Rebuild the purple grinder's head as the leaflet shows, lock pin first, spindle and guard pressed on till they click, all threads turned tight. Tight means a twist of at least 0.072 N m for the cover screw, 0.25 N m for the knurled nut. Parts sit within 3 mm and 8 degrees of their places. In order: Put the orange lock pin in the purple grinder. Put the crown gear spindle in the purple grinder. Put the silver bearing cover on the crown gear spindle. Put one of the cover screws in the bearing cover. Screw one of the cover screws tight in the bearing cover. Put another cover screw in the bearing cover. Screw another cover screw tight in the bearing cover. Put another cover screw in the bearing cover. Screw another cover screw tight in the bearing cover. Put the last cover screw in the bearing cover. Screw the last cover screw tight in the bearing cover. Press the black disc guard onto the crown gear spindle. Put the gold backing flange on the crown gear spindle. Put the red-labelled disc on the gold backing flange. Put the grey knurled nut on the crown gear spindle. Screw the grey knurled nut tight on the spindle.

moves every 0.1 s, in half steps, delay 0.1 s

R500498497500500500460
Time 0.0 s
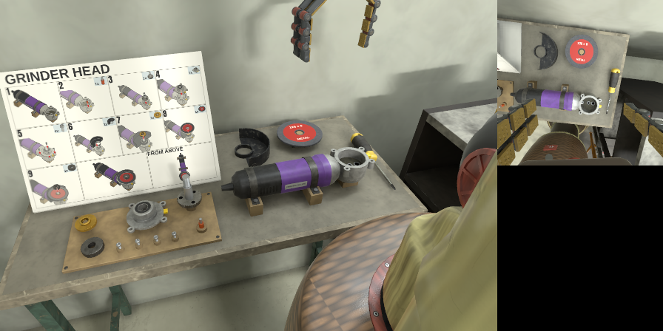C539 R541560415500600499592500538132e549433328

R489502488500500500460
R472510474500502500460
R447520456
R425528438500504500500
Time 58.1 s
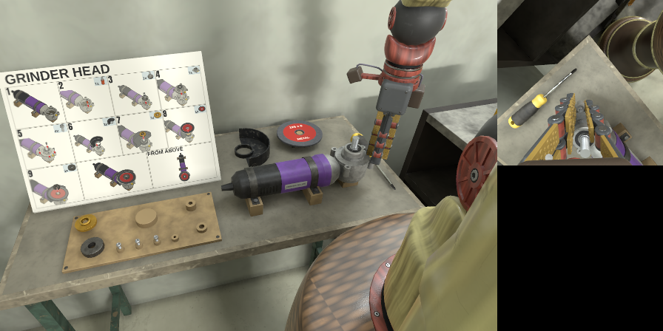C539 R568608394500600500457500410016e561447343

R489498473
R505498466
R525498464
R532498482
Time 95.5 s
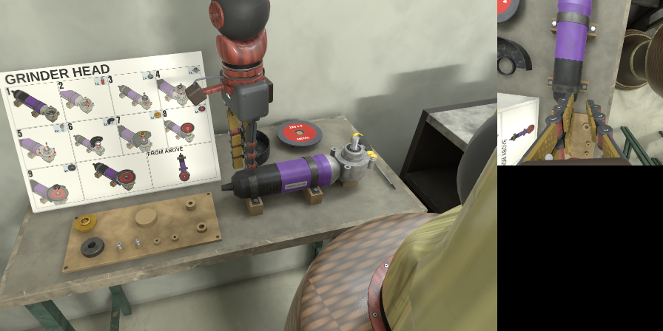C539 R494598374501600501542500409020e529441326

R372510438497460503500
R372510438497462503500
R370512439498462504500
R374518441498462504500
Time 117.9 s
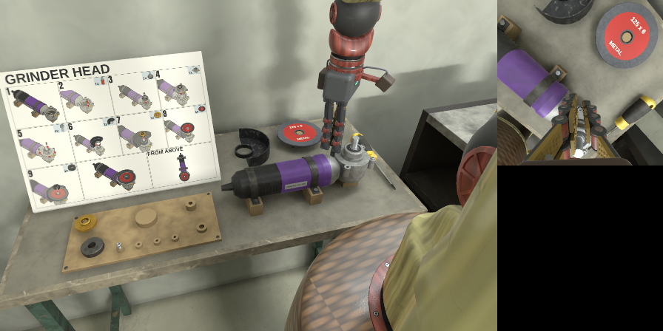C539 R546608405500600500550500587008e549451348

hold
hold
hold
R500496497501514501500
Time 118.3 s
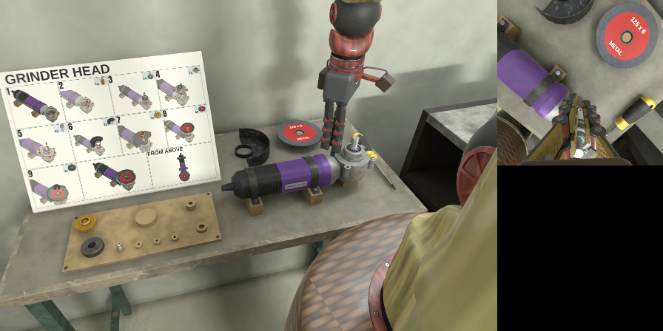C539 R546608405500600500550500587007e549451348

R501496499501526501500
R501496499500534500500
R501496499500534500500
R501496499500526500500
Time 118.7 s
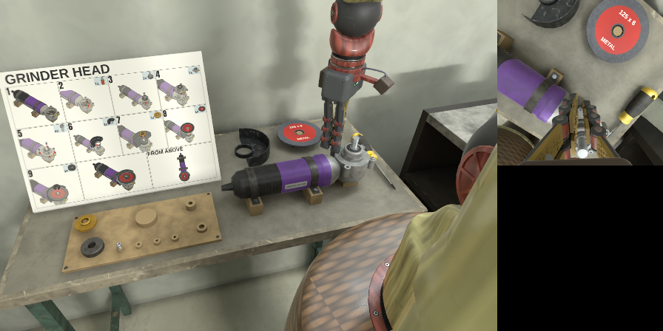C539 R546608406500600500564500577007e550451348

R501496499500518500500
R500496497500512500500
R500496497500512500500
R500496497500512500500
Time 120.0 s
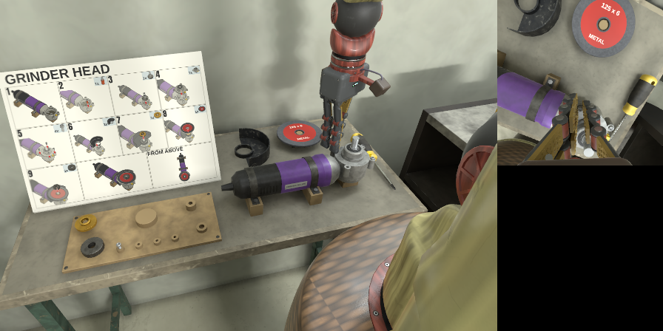C539 R547608406500600500576500565007e550451348

R501496499500524500500
R501496499500532500500
R501496499500534500500
R501496499500534500500
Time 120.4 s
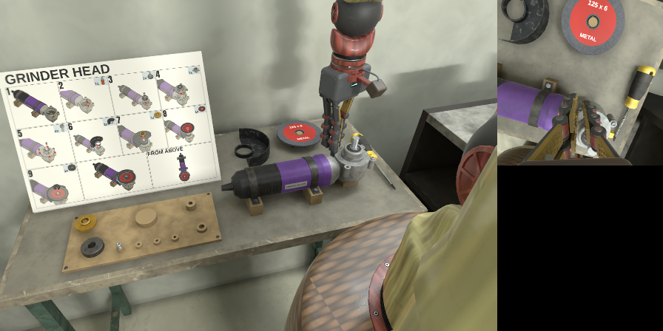C539 R547608406500600500586500552007e550451348

R501496499500532500500
R501496499500532500500
R501496499500532500500
R501496499500532500500
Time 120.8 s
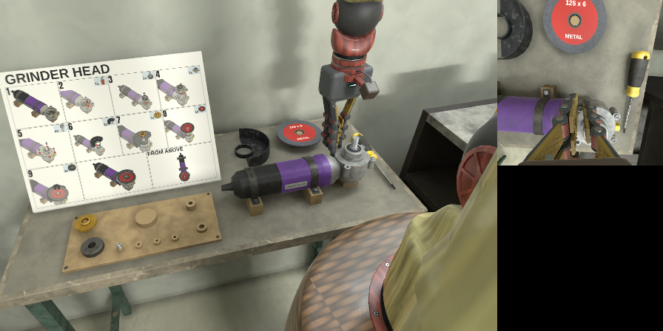C539 R547608406500600500595500532007e550451349

R501496499500532500500
R501496499500532500500
R500496500501532501500
R501496501501532501500
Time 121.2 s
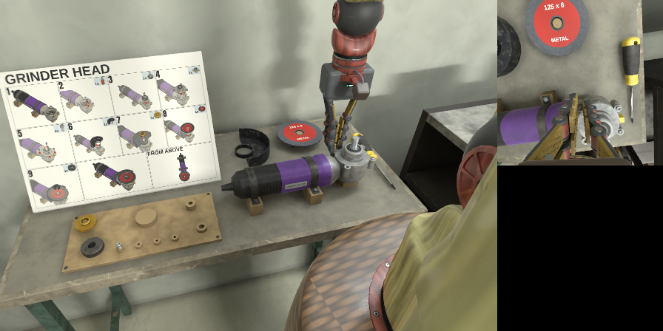C539 R548608406500600499599500510007e550451349

R501496501500532500500
R501496501500532500500
R501496501501530499500
R501496501503520500500
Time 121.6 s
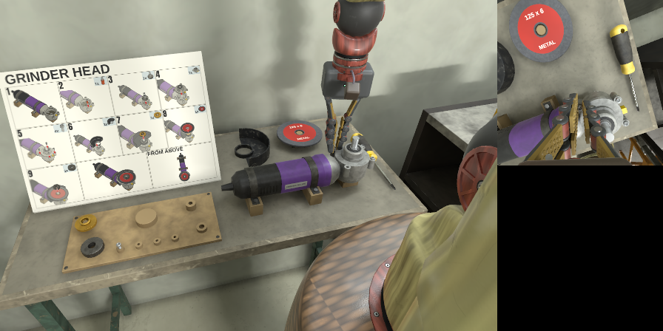C539 R548608406500600499599500488007e550451349

hold
hold
R501498499500500500500
hold
hold
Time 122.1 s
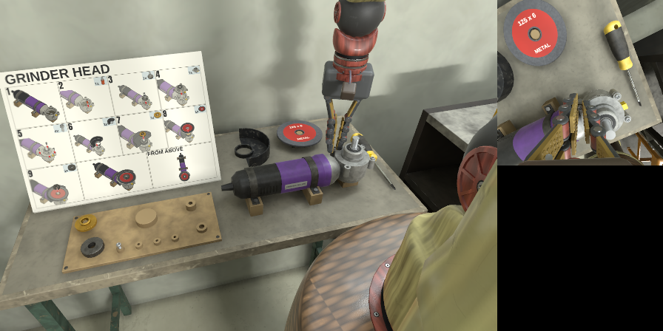C539 R548608406500600499598500482007e550451349

hold
R500496497500500500500
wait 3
R500496497500500500510
hold
hold
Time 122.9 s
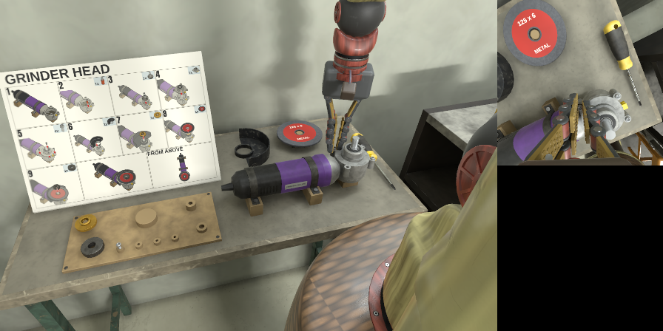C539 R548608406500600499598500481007e551451349

hold
hold
R501498499
R501498499500498500500
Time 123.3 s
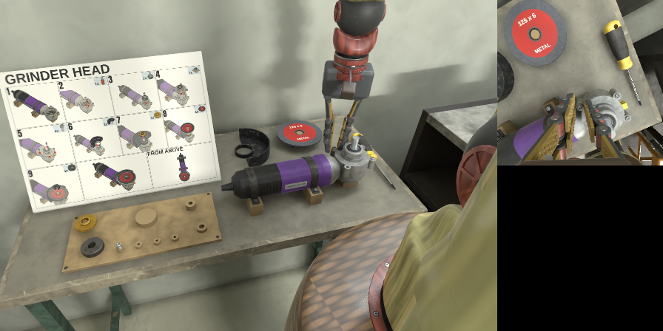C539 R548608406500600499598500481016e550451349

R500496500501480499500
R499494501503458500500
R497492500501440499500
R497494497500430500500
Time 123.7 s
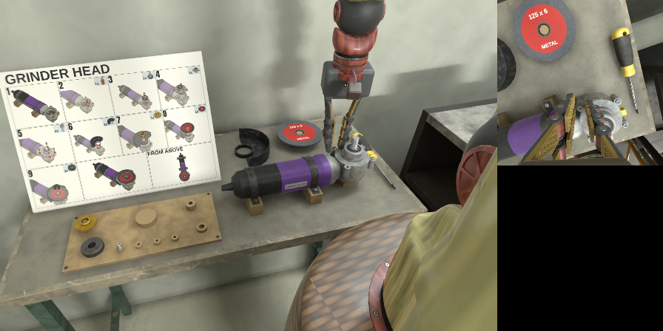C539 R548608406500600500600500500017e550450348

R497496497500426500500
R497496497500426500500
R497496497500426500500
R496496496500426500500
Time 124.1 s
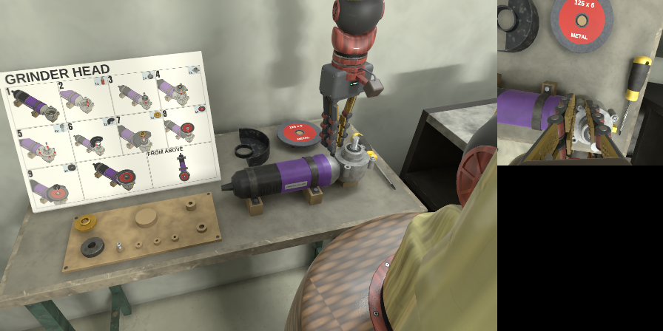C539 R547607406500600500587500548017e550450348

R496498496500428500500
R494498497501432499500
R497498497500452500500
R499496499500478500500
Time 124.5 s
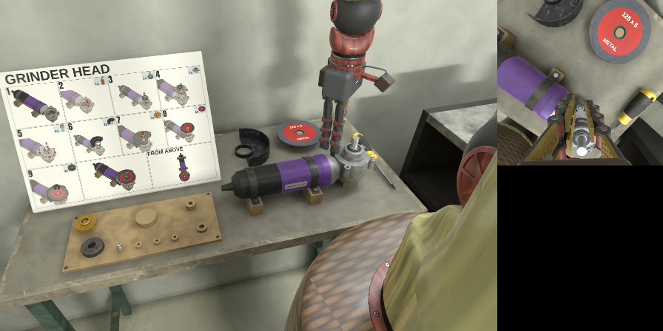C539 R546607405500600500555500584017e550450348

R501496499
hold
R500498497
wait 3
R501500499
R501500499501498501500
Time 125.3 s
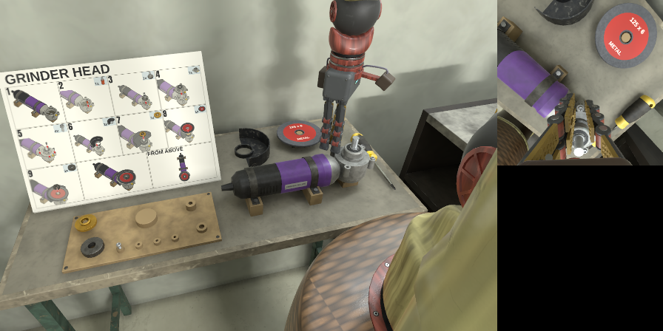C539 R546607405500600500551500586017e549450348

R500500497
hold
hold
hold
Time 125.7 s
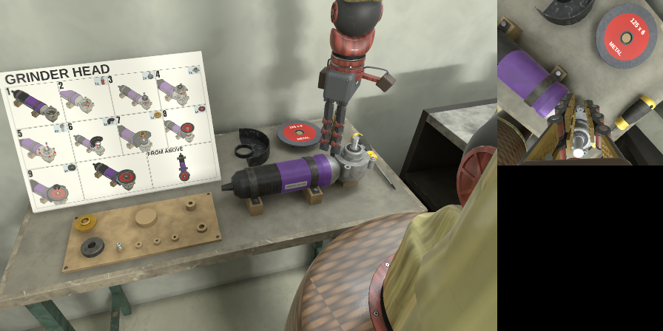C539 R546608405500600500550500587017e550450348

R500498500
R500500500500502500483
hold
hold
hold
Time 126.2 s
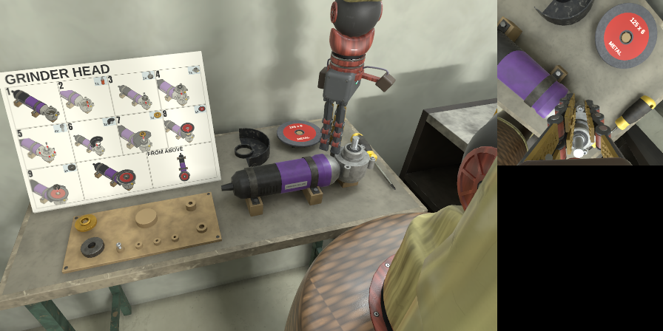C539 R546608405500600500551500586016e550451348

hold
hold
hold
hold
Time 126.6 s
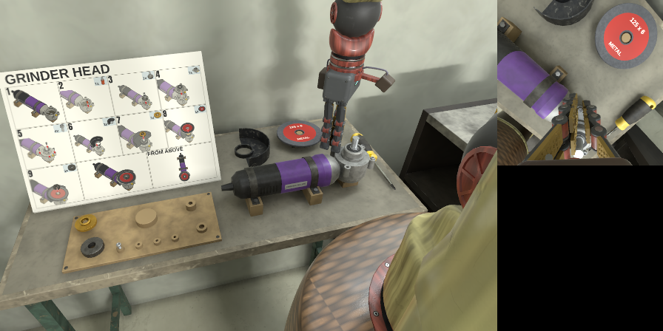C539 R546608406500600500551500586008e550451348

hold
hold
R503498497500512500500
R503498497500526500500
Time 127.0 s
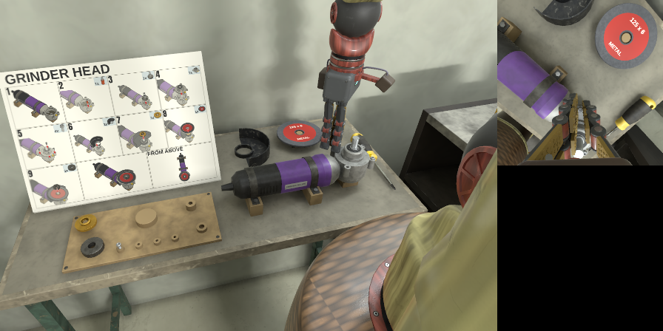C539 R546608406500600500551500586007e550451348

R504498499500536500500
R504498499500536500500
R503498497500536500500
R501498499499536499500
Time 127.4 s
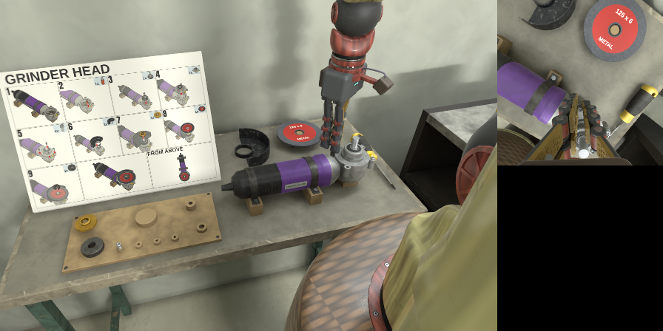C539 R546608406499600500567500574007e550451348

R501498499499536499500
R503498500500536500500
R503498500501536501500
R503498500500536500500
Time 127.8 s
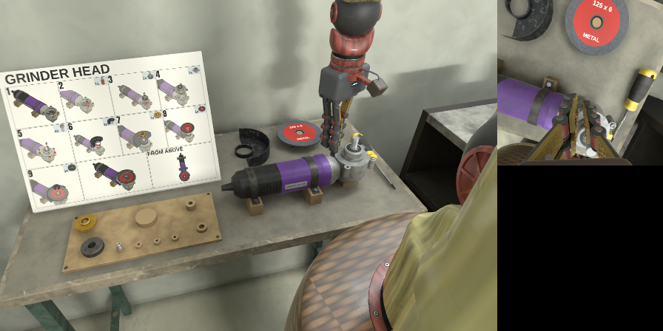C539 R547608406500600500583500556007e550451349

R501498499501534499500
R501498499501534499500
R503498500501536501500
R503498500500536500500
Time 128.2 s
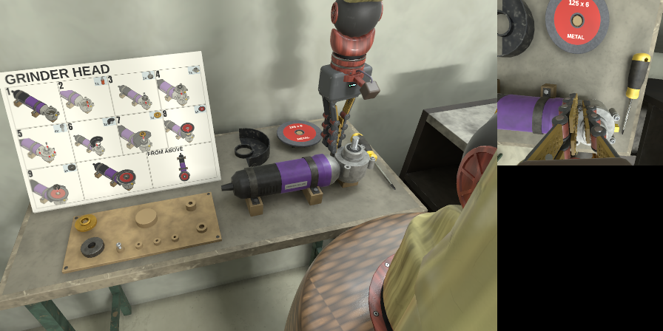C539 R547608406501600500594499535007e550451349

R503498500500536500500
R503498500500536500500
R503498500501536501500
R503498500501536499500
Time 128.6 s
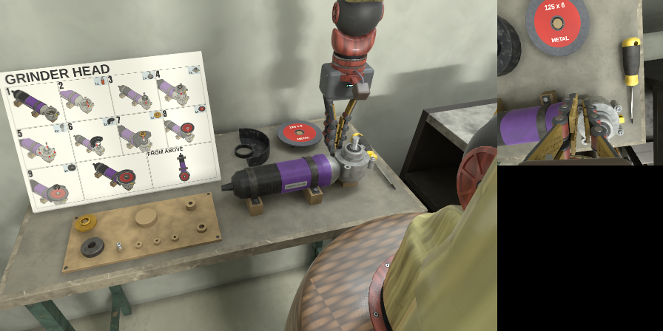C539 R548608406500600499599500510008e550451349

R501498501501534499500
R501498501500532500500
R503498503501522501500
hold
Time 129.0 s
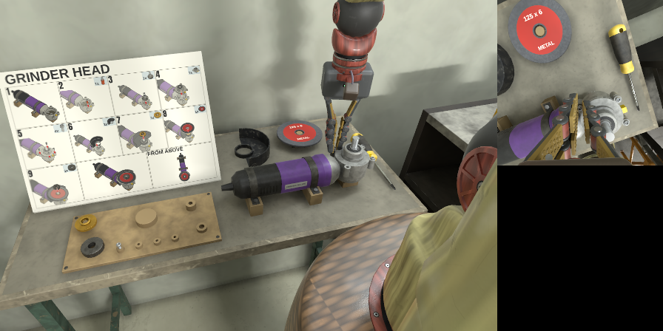C539 R548608406500600499599500487007e550451349

hold
R501498499500500500500
hold
hold
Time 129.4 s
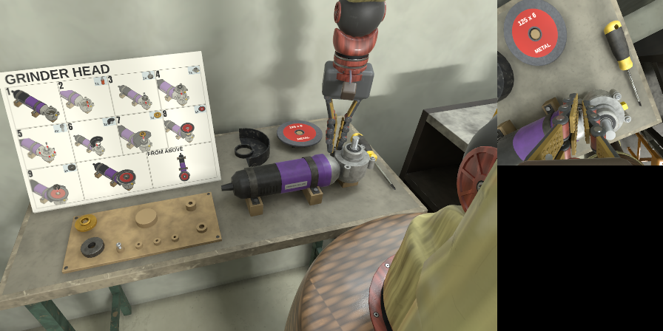C539 R548608406500600499598500482007e551451349

hold
R500496497500500500500
hold
hold
hold
R500496497500500500510
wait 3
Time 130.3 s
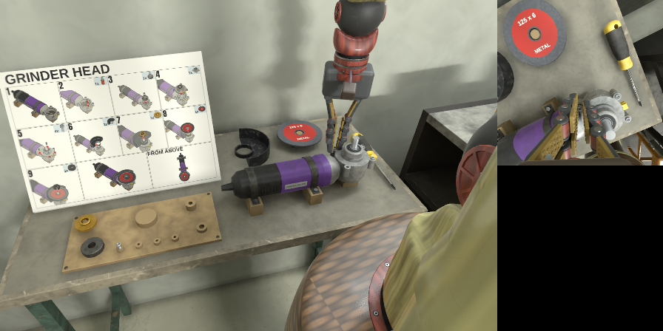C539 R548608406499600499598500481007e551451349

hold
hold
hold
R500496500501484499500
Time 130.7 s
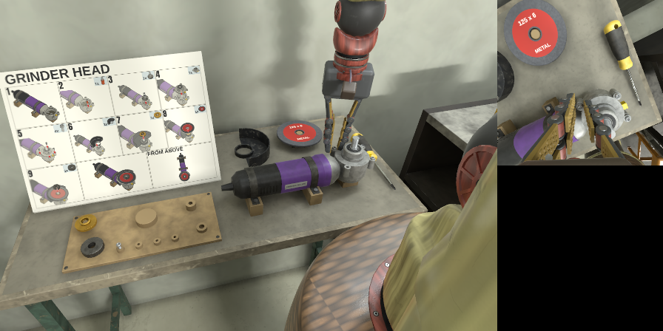C539 R548608406499600499598500482016e551451349

R501494501503460497500
R499494501501440499500
R496494498500430500500
R496496498500426500500
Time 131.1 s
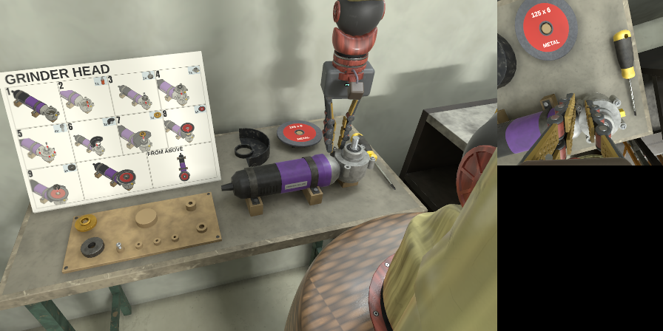C539 R548607406500600500600500505017e550450348

R497496497500426500500
R497496497500426500500
R496496496500426500500
R496498496500428500500
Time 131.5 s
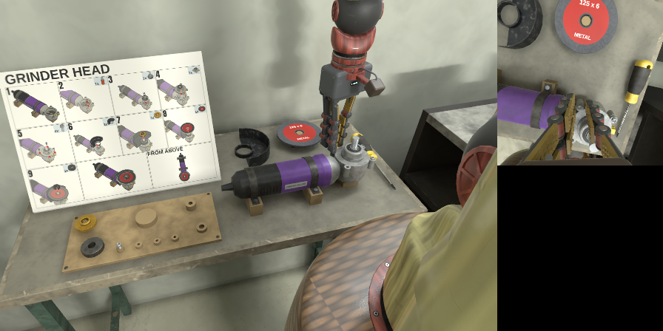C539 R547607406500600500585500553017e550450348

R496498496500432500500
R497498497500450500500
R500498497500474500500
R500498497
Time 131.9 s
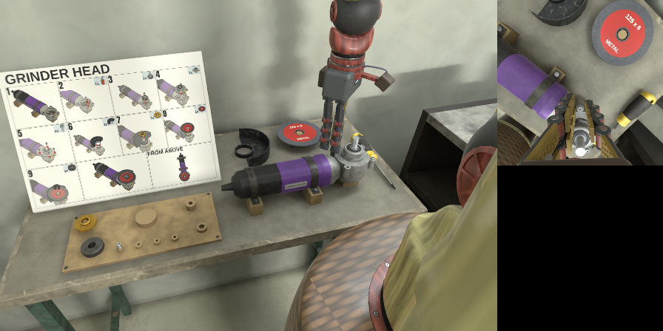C539 R546607405500600500553500585017e549450348

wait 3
R501498499
hold
hold
R499498499
hold
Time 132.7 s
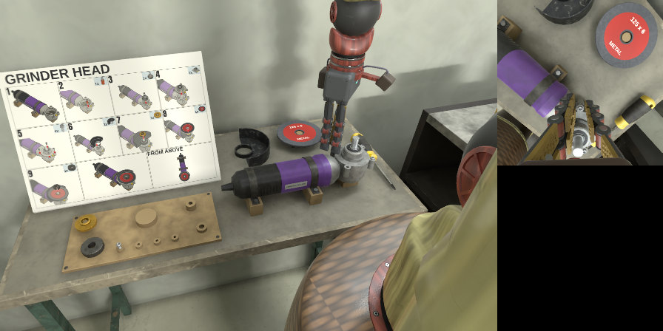C539 R546608405500600499550500586017e549450348

hold
hold
R501498499503500500500
R501500499503500500483
hold
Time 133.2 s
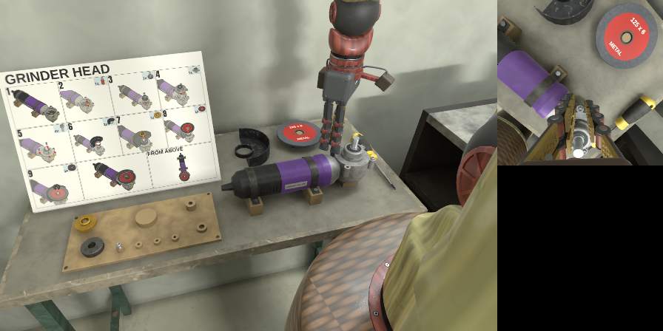C539 R546608406500600500550500586017e549450348

hold
hold
hold
hold
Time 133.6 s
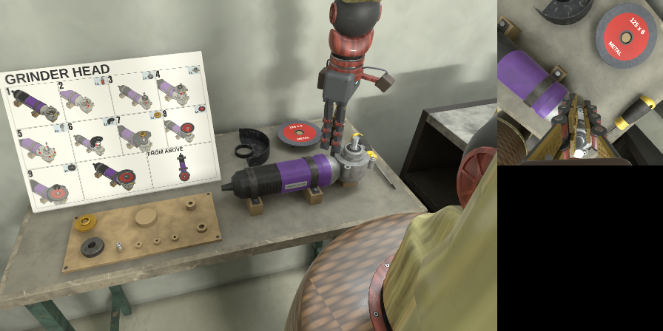C539 R546608406500600500550500586008e549451348

hold
hold
hold
hold
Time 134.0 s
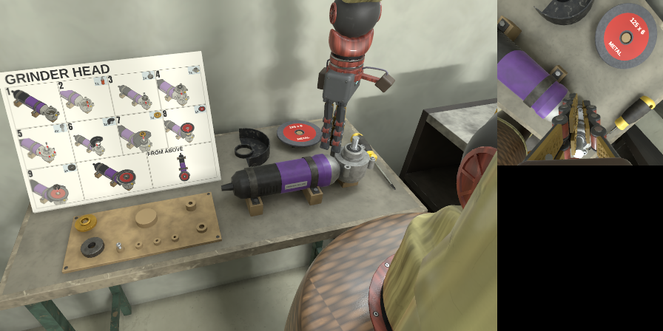C539 R546608406500600500550499586007e549451348

R501498499500514500500
R503498500500528500500
R503498500500536500500
R503498500501536501500
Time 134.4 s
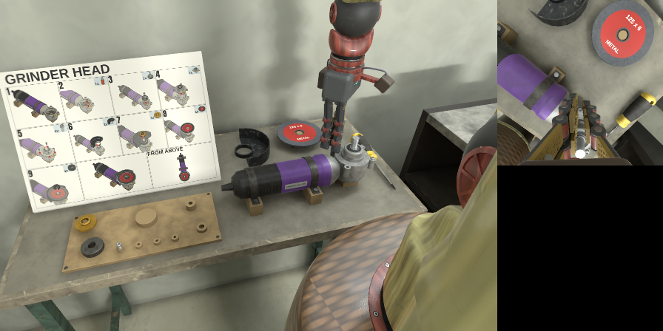C539 R546608406500600500558500582007e549451348

R503498500501536501500
R503498500500536500500
R503498500500534500500
R503498500500534500500
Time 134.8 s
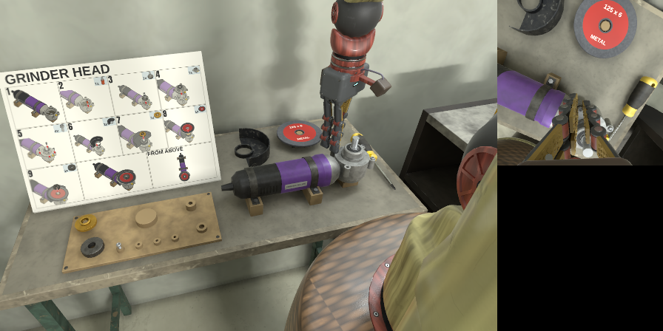C539 R547608406500600500576500565007e550451348

R503498500501536501500
R503498500500536500500
R503498500500536500500
R503498500500536500500
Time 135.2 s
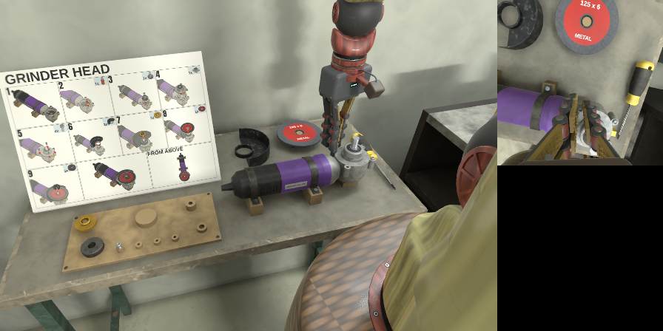C539 R547608406500600500589500545007e550451349

R503498500500536500500
R504498499500534500500
R503498497501534499500
R503498497501536499500
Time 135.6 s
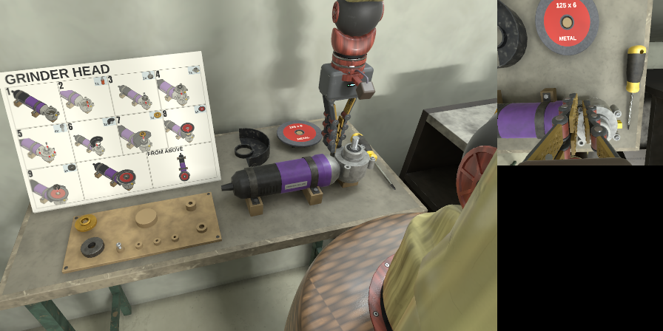C539 R547608406500600500597500522007e550451349

R503498497500536500500
R503498497500536503500
R504498499500536500500
R503498497500532500500
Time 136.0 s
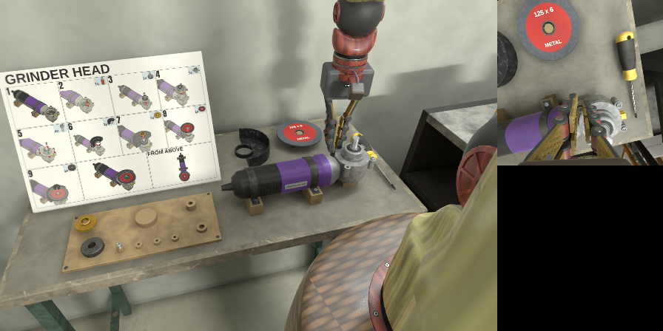C539 R548608406500600500600500498007e550451349

R501498499501520499500
hold
R501498499500502500500
hold
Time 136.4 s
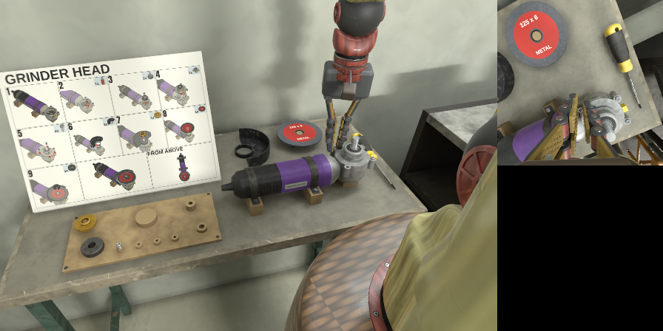C539 R548608406500600501599500483007e550451349

hold
R501498499500500500510
R501498499500500500509
hold
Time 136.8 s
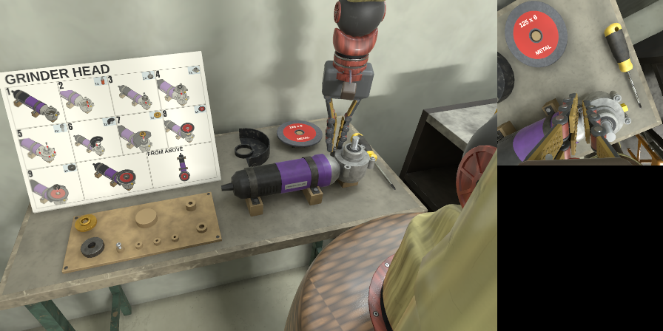C539 R548608406500600500598500482007e551451349

hold
hold
hold
R500486497
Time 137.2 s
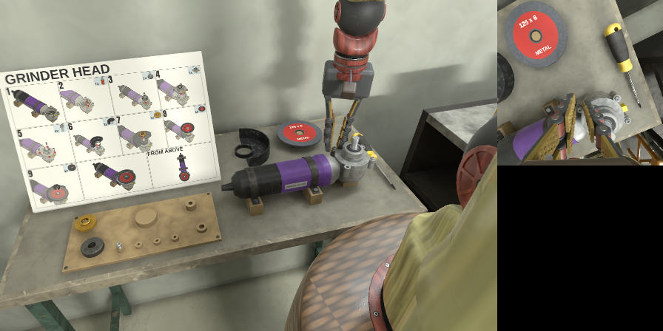C539 R548608406500600500598500482016e551451349

R500464497
R488438492501494499504
R468422480501484499500
R435432464500474500500
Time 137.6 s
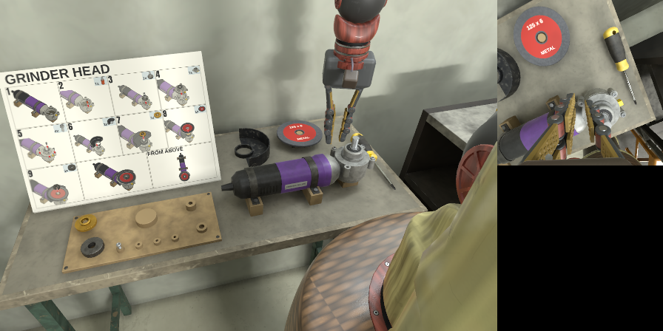C539 R547600406500600500599500485016e550447344

R402464448500464500500
R380496439499458501500
R374510435499454501500
R377510436499454501500
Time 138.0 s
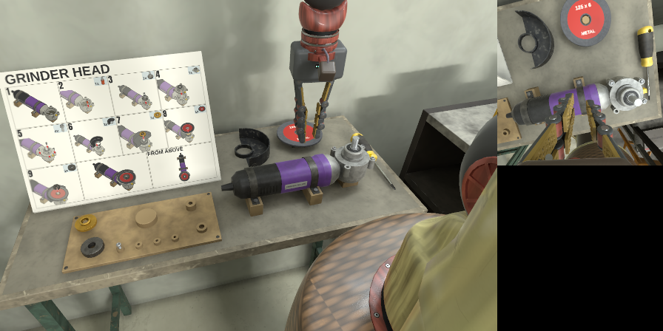C539 R527594396500600501600499510020e543442334

R379510434499454501500
R377508433499454501500
R376508434500456503500
R376510434498456504500
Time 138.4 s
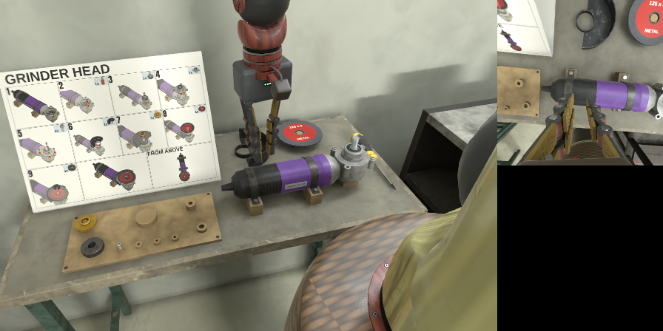C539 R503596384502600501592498540020e533442330

R377510436498456504500
R377510436497454503500
R377508436499454501500
R377510436499454501500
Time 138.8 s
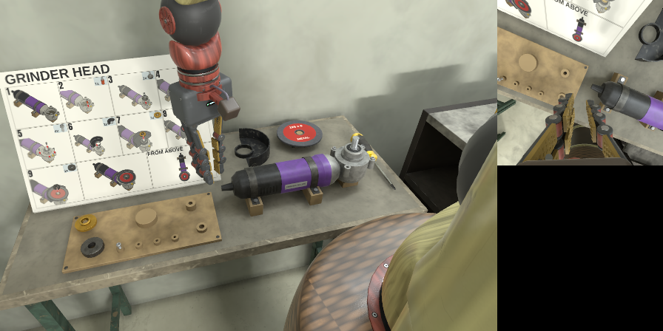C539 R478599371501600501575499566020e521444326

R377508436498456504500
R377512436498456504500
R379514437497456503500
R387530440499456501500
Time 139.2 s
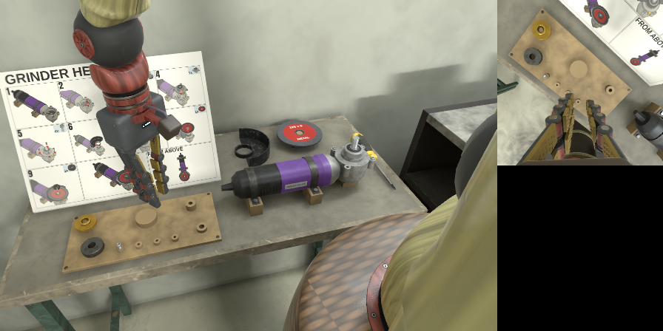C539 R453601359501600501552499585020e507448323

R402548448499458501500
R433562461498464504500
R463560480498476504500
R489544494500486503500
